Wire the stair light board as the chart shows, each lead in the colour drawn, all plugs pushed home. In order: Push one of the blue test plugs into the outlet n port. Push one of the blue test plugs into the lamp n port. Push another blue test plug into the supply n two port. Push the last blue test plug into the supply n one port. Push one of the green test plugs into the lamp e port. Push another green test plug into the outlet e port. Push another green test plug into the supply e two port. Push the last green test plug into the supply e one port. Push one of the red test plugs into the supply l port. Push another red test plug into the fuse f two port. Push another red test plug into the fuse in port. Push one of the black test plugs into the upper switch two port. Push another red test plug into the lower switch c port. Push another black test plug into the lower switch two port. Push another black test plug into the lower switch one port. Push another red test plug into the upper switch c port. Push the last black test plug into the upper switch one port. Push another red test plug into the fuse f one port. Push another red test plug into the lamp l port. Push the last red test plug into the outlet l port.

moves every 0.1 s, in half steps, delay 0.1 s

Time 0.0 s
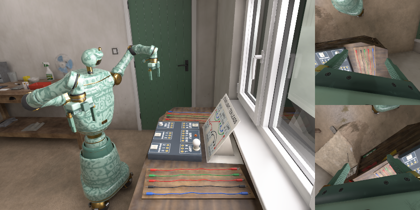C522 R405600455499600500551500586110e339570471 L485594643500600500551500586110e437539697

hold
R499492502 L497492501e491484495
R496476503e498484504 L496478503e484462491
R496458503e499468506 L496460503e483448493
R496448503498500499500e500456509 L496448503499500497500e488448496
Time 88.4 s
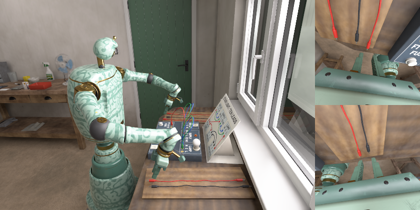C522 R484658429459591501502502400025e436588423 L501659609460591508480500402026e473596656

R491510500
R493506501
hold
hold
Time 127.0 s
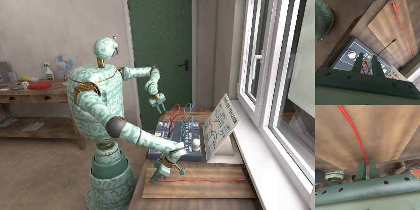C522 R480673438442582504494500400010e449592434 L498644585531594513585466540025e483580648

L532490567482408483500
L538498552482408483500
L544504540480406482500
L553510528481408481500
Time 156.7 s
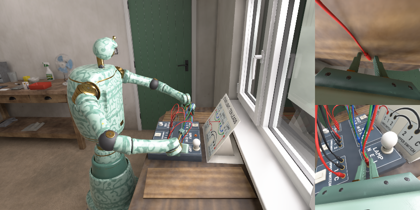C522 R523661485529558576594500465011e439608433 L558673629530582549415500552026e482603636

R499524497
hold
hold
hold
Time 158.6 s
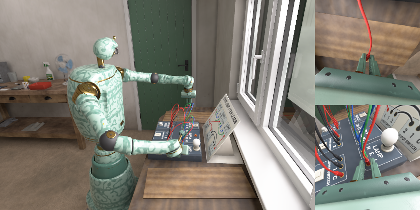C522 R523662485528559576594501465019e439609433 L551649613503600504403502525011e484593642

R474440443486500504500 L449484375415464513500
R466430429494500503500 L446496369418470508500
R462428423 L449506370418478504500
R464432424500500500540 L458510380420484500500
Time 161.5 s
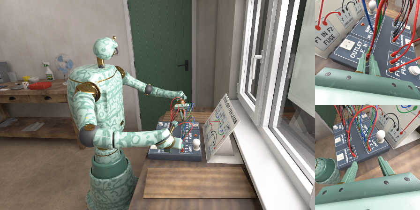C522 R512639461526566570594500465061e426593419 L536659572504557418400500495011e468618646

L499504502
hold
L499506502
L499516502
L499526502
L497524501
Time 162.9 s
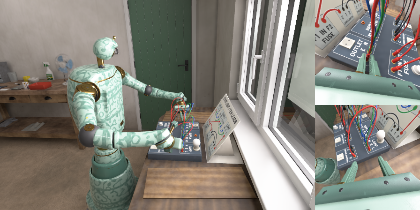C522 R512639461526566570594500465061e426593419 L536662572505557418400500495012e467619645

hold
L500494504502500501500
L498478520509500500500
L497458539516500500500
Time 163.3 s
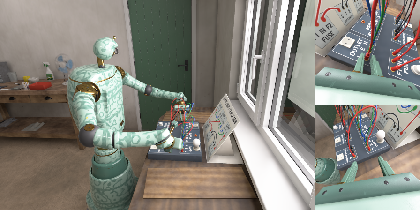C522 R512639461526566570594500465061e426593419 L536662572504558419400500495019e467619645

L494440562513500500500
L490430578
L486428585502502501500
L485432583500502500540
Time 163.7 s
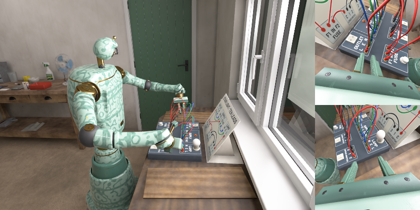C522 R512639461526566570594500465061e426593419 L534648588505564424400500494019e465609658

L486444568500502500540
L490460547500500500540
L496478525
hold
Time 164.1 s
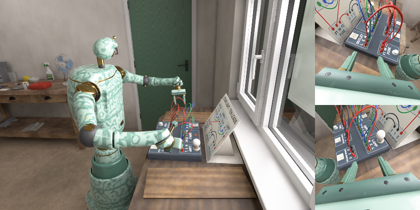C522 R512639461526566570594500465061e426593419 L532639598505565424400501494060e461603664

hold
hold
hold
hold
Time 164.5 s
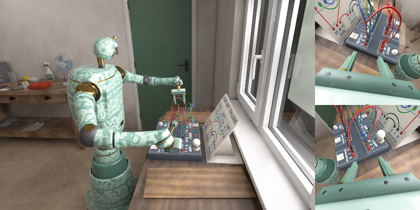C522 R512639461526566570594500465061e426593419 L532639599505565424400500494060e461603665

hold
hold
hold
hold
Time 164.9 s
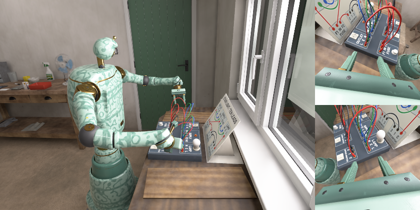C522 R512639461526566570594500465061e426593419 L532639599504565424400500495060e461603665

done
